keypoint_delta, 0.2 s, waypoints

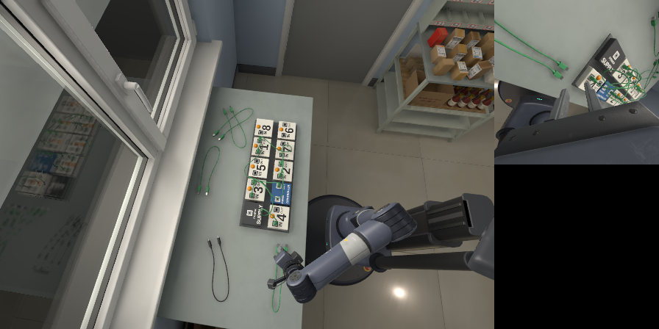R 136 1002 42, -9 89 45, -73 -37 58, 32. Base. Camera 1935, -1 93 38, 100 1 0

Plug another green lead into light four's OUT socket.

R484527473528481534516489519
